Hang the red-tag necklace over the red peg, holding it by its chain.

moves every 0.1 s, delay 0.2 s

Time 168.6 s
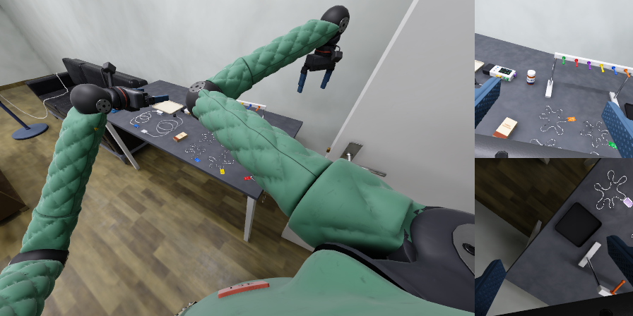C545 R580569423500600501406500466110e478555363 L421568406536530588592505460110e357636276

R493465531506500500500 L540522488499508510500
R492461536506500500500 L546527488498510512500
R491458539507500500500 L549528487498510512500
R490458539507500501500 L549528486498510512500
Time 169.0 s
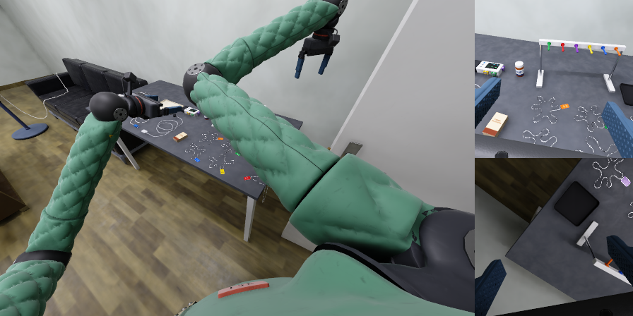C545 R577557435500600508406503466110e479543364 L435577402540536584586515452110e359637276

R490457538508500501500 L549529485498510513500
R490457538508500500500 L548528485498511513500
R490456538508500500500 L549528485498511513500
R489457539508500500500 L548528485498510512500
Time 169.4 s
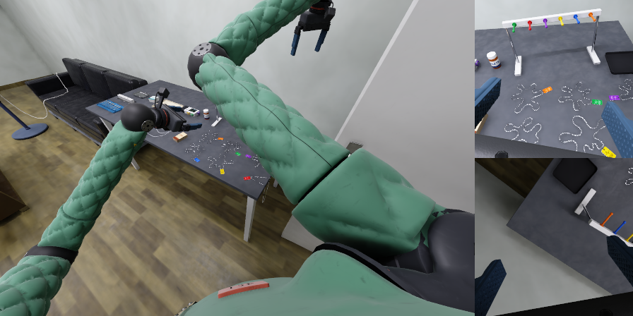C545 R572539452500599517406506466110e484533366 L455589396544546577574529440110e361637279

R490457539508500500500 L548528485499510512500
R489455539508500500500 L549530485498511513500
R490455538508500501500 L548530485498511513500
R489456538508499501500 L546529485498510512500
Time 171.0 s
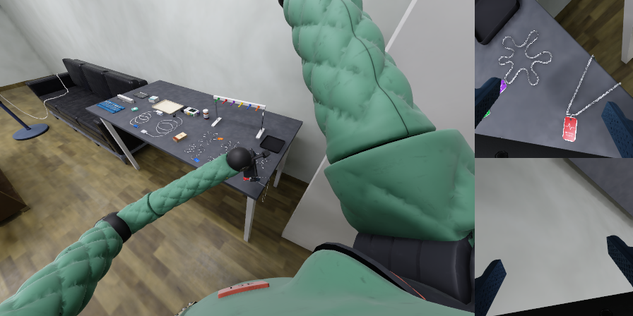C545 R556478509500587549406517470110e535491372 L524644375538578550510550414110e393641302

R499499495
hold
L501498499500500501500
R501499495
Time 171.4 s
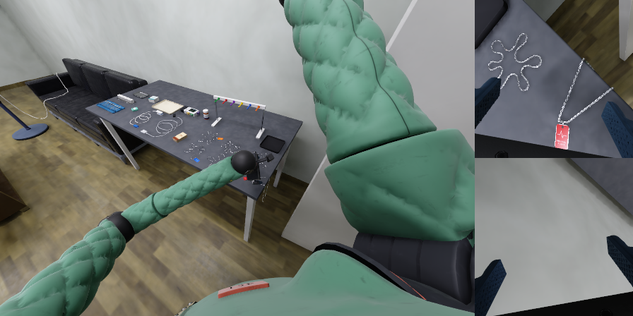C545 R556478510500587550406517470110e536491372 L527646374537578549507551414110e396642302

L500498499500500500500
L499499499500500500460
L500500499498500501460
L501502499496500503460
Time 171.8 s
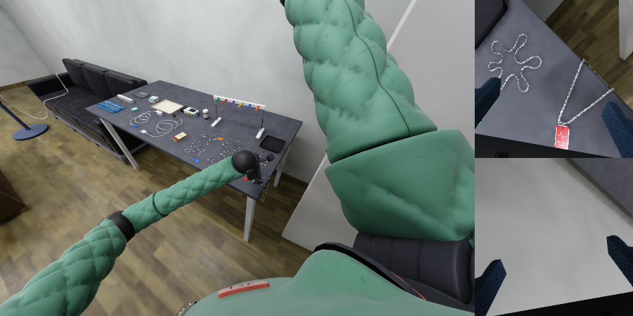C545 R556478510499587550406517470110e536491372 L527646374537579549507551414110e396641303

L504505499493501506460
L507508500489502509460
L509510500486502511460
L508511500485502512468
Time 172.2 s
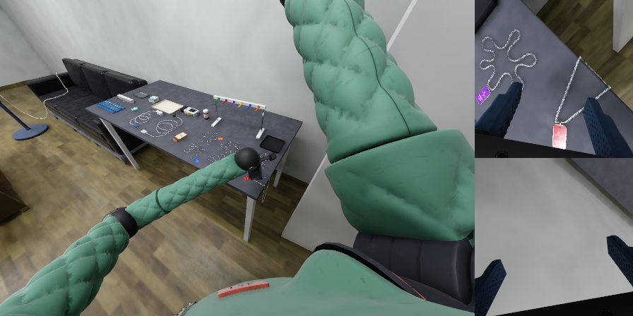C545 R556478510499587550406517470110e537491372 L528648375532584543503544410057e399640306

L508511499485502512500
L508510499485502512500
L508510499485502512500
L508510499485502512500
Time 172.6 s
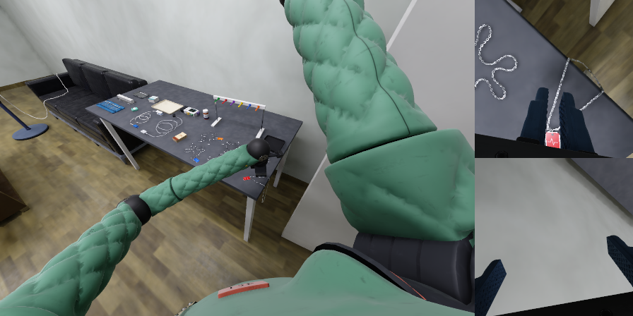C545 R556478510499587550406517470110e536491371 L532654375518596523495524403014e408634314

L506509499487501510500e525481519
R499500495 L505509499491501508500e516480516
L502508500495501504500e509487510
L500508498
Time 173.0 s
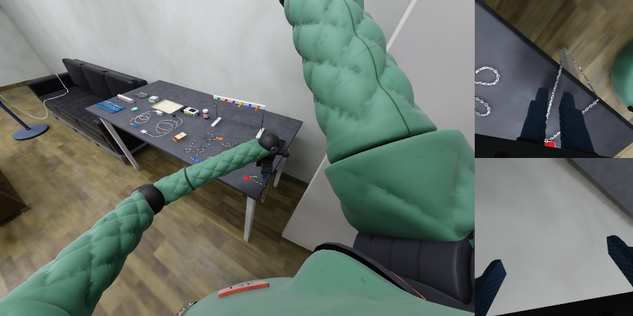C545 R556478509499587550406517470110e536491371 L535658375503600503490503401014e420627322

L499506499500500500500
L500504499
L500502499
hold
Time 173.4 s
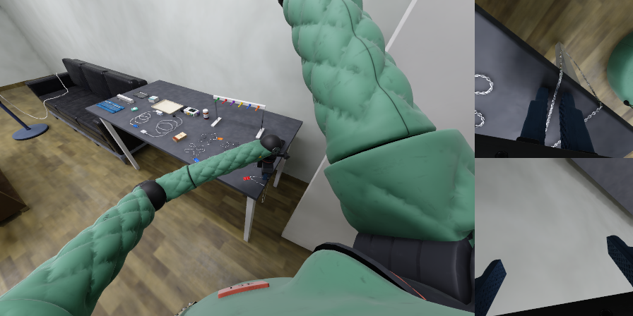C545 R556478509499587550406517470110e535491371 L535662375500600500489500401014e421624324

hold
L500500498500500500486
hold
hold
L499500499
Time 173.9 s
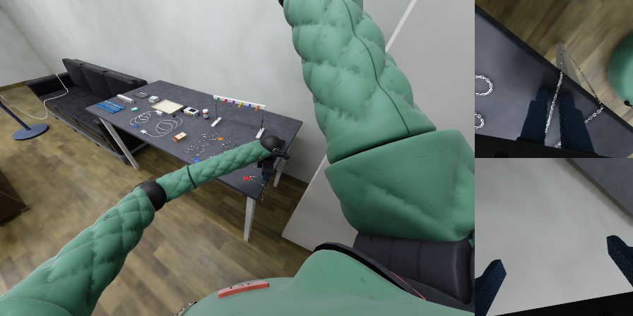C545 R556478509499587550406517470110e535491371 L535662375500600500489500401014e421625324

hold
L499499499
L499497499
L499493499
L499489499501500499500
L497484499502500499500
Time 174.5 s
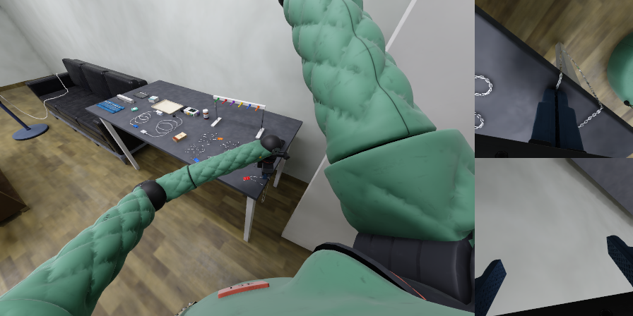C545 R556478509499587550406517470110e535491371 L535662375500600500489500401001e421624324

L495481499503500498500
L494477499504501497500
L493474498505501496500e489497500
L491471499505501496500e487497499
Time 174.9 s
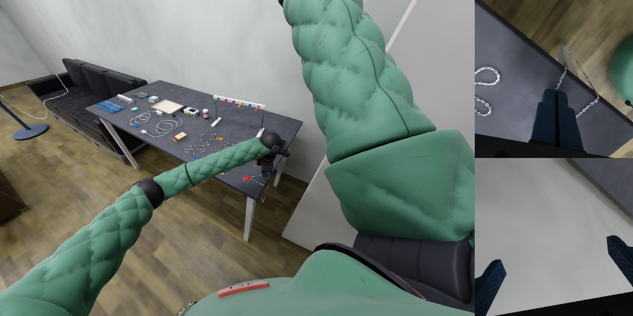C545 R556478509499587550406517470110e535491371 L534657375502600502489503401001e419622325

L490470499506501495500
L490469499507502495500
L491466498508502494500
L494463498508502494500
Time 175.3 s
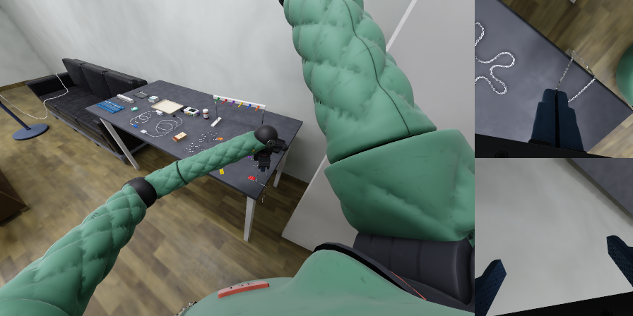C545 R556478509499587550406517470110e536491371 L531646375508599510488511401001e413621325

L496460498508502494500e488494500
L498457497509502493500e490494500
L499455497510502493500e490492501
L501453496510502493500e492490503
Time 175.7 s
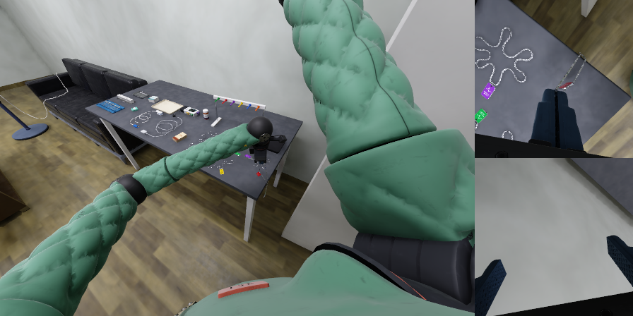C545 R556478509499587550406517470110e536491371 L528631375517596521487523404001e406617325

L502450496510502492500e493490503
L502451496510502492500e494490503
L502450496510502492500e494489503
L502453496509502493500e495490503
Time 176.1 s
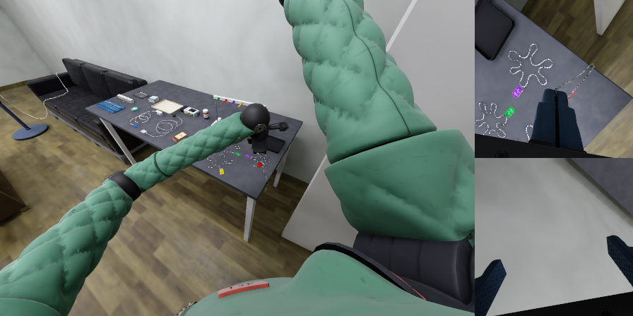C545 R556478509499587550406517470110e536491371 L529612374528590533487538408001e403613326

L502458496508502493500e496493502
L501464497507501494500e497494502
L501471497506501496500e498495502
L500477498505501497500
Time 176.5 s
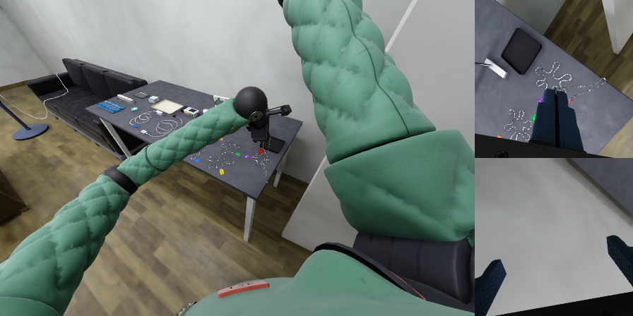C545 R556478509499587550406517470110e536491371 L529595373537582543489550414001e401608328

L500484497504501498500
L500490498502500498500
L500495498
hold
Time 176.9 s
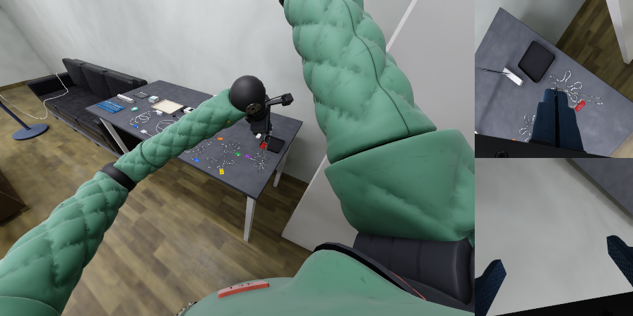C545 R556478509499587550406517470110e536491371 L530584372542576549491557419001e400605329

hold
hold
hold
L499498498
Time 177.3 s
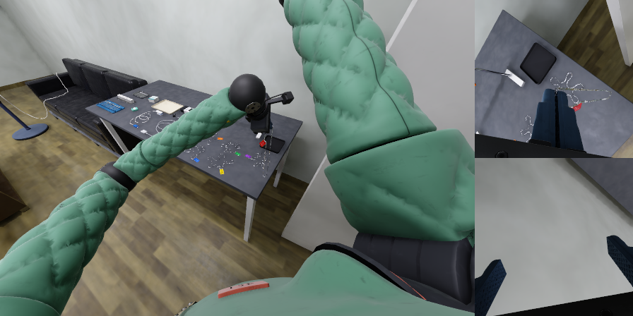C545 R556478509499587550406517470110e536491371 L530583372543576549492558419001e401605329

L499497497
hold
hold
hold
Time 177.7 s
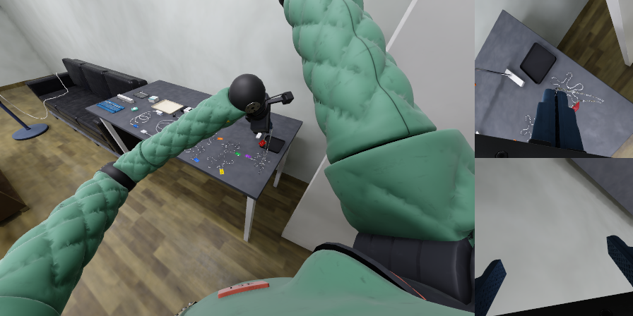C545 R556478509499587550406517470110e536491371 L530583372543576549492558419001e401605329

hold
hold
hold
hold
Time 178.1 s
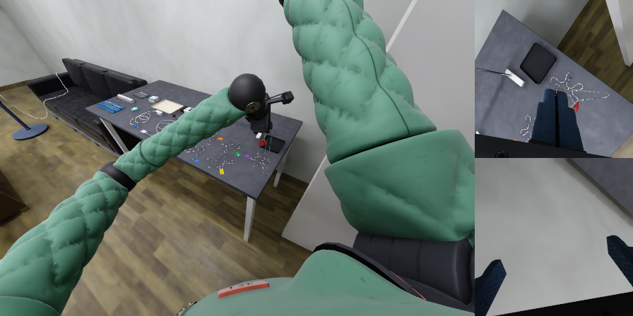C545 R556478509499587550406517470110e536491371 L530582372543576549492558419001e401605329

hold
hold
hold
hold
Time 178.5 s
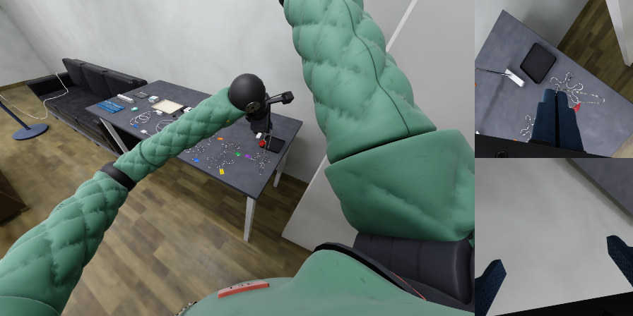C545 R556478509499587550406517470110e536491371 L530582372543576549492558419001e401605329

hold
hold
hold
hold
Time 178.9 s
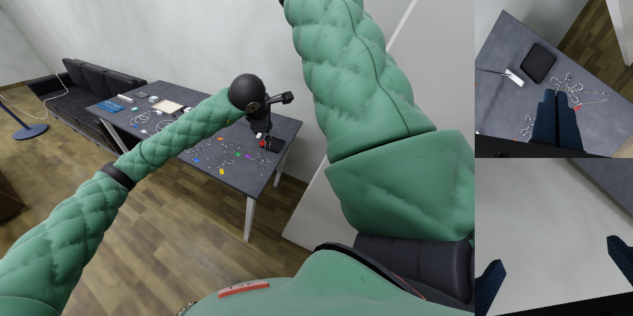C545 R556478509499587550406517470110e536491371 L530582372543576549492558419001e401605329

hold
hold
hold
hold
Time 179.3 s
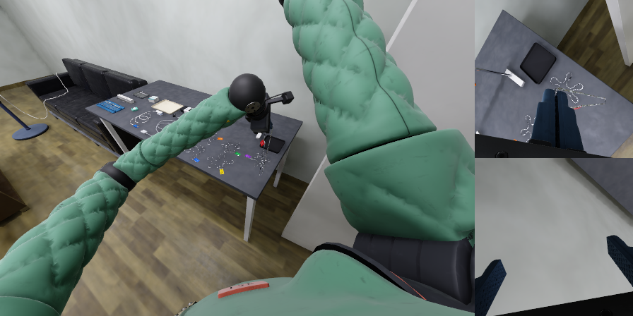C545 R556478509499587550406517470110e536491371 L530582372543576549492558419001e401605329

hold
hold
hold
hold
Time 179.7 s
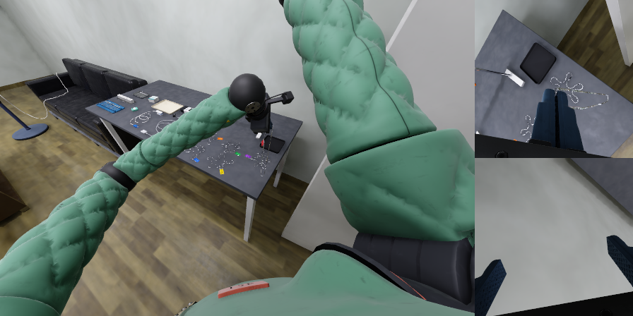C545 R556478509499587550406517470110e536491371 L530582372543576549492558419001e401605329

hold
hold
hold
hold
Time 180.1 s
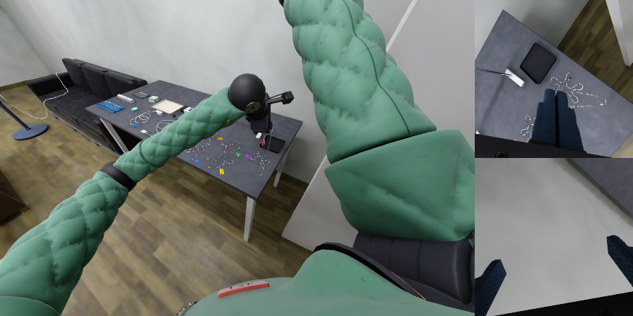C545 R556478509499587550406517470110e536491371 L530582372543576549492558419001e401605329

hold
hold
hold
hold
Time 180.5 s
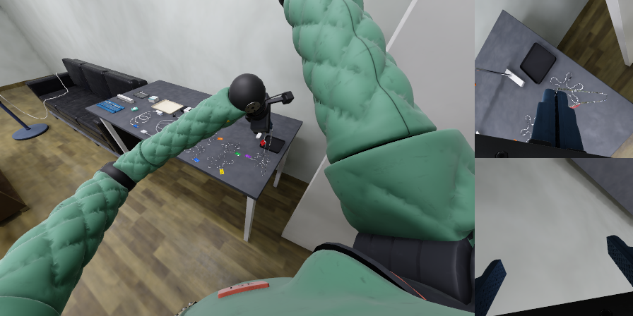C545 R556478509499587550406517470110e536491371 L530582372543576549492558419001e401605329

hold
hold
hold
hold
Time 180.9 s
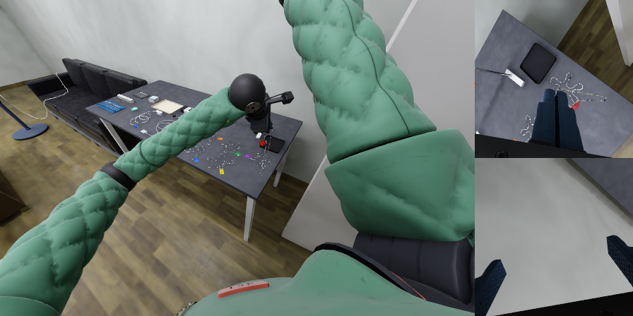C545 R556478509499587550406517470110e536491371 L530582372543576549492558419001e401605329

hold
hold
hold
hold
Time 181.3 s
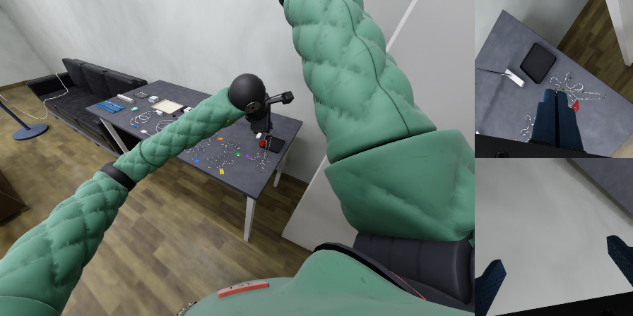C545 R556478509499587550406517470110e536491371 L530582372543576549492558419001e401605329

hold
hold
hold
hold
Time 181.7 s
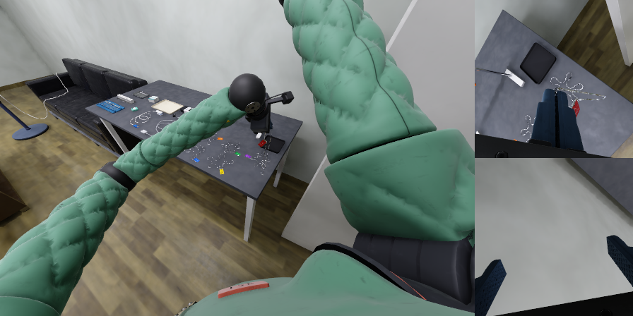C545 R556478509499587550406517470110e536491371 L530582372543576549492558419001e401605329

hold
hold
hold
hold
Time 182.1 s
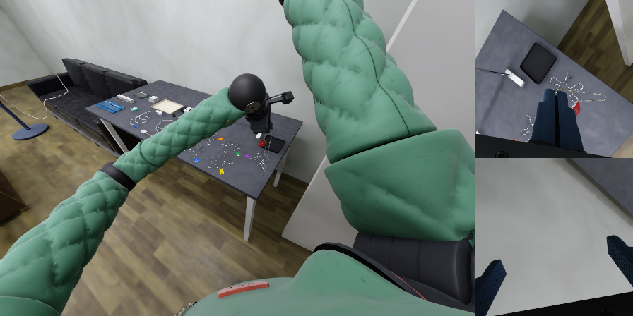C545 R556478509499587550406517470110e536491371 L530582372543576549492558419001e401605329

hold
hold
hold
hold
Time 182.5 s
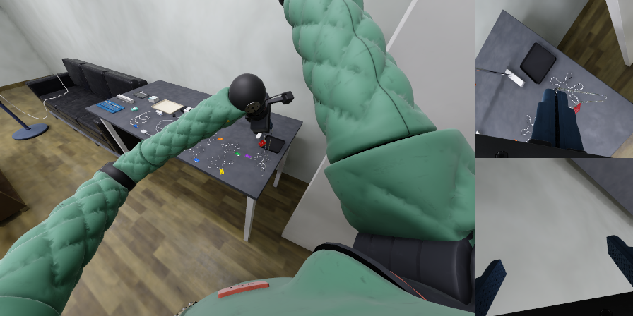C545 R556478509499587550406517470110e536491371 L530582372543576549492558419001e401605329

hold
hold
hold
hold
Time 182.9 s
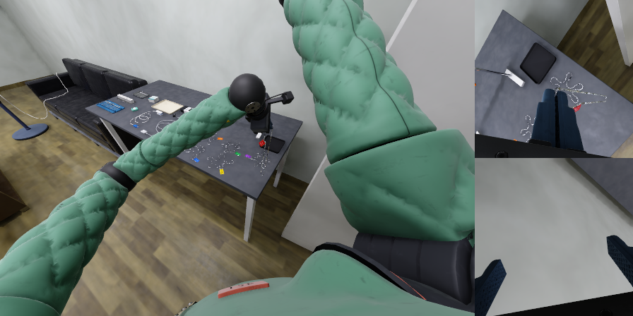C545 R556478509499587550406517470110e536491371 L530582372543576549492558419001e401605329

hold
hold
hold
hold
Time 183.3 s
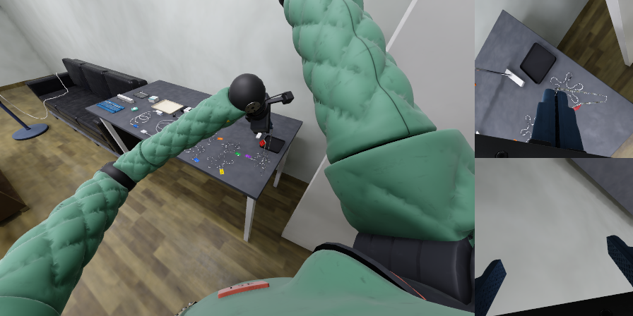C545 R556478509499587550406517470110e536491371 L530582372543576549492558419001e401605329

hold
hold
hold
L499498499
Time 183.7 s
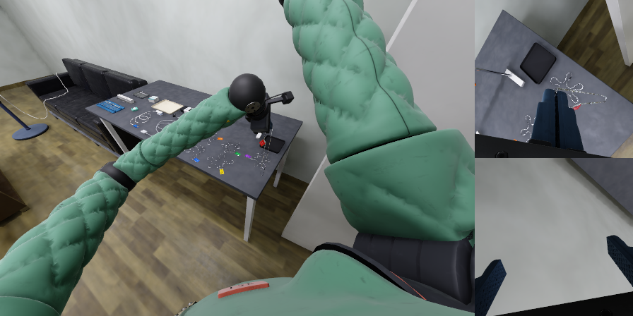C545 R556478509499587550406517470110e536491371 L530582372543576549492558419001e401605329

L497498501
L495498505501500501500
L492498510
L490498515501500502500
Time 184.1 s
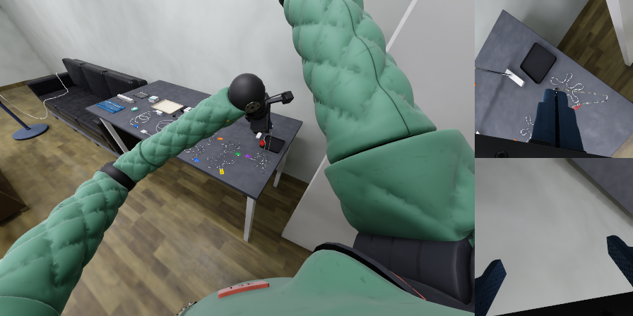C545 R556478509499587550406517470110e536491371 L530582372543576549492558419001e400605329

L486499520501500503500
L484498524502500503500
L480498529502501503500e488496497
L477498534502501504500e489496497
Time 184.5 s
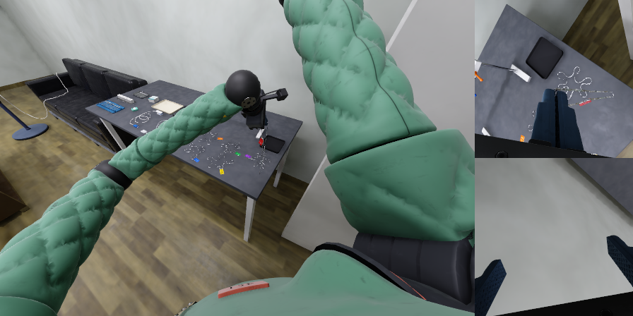C545 R556478509499587550406517470110e536491371 L526582379541576550490558419001e397602329

L475499539502500505500
L473498542503500505500
L470498546503500505500
L469498546503500505500
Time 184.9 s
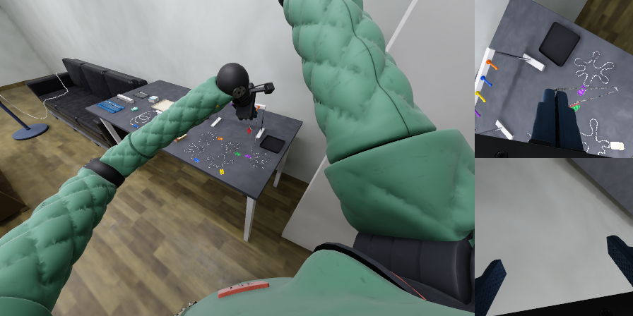C545 R556478509499587550406517470110e536491371 L518582391538577552487560421001e393598328

L469498547503500506500e495488502
L471498546503500506500e499490503
R500499494 L470498547503500506500
L470497547503500505500
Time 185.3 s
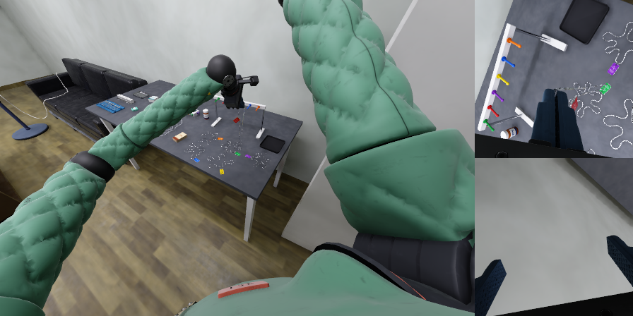C545 R556478509499587550406517470110e536491371 L505583414531578555481561423001e388592329

L469498547503500505500
L470497546503500505500
L473498547503500506500e512489508
L477498547504500506500
